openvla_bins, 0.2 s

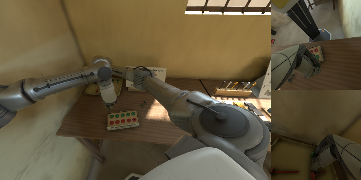R -340 -63 865, -13 76 64, -90 -35 24, 5, tips 17 36 122, 19 66 124, 7 47 80, -11 44 71. L -158 77 578, -21 40 89, -44 -85 28, 2, tips 16 -38 134, 27 -55 136, 6 -56 135, -12 -47 60. Base. Head -34 43. Camera 1387, 0 -73 -69

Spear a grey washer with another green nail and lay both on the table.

128 128 127 128 128 128 11 128 128 128 128 128 128 128 128 128 128 128 128 128 128 128 128 128 128 0 128 128 128 128 128 128 128 128 128 128 128 128 128 128 128 128 128
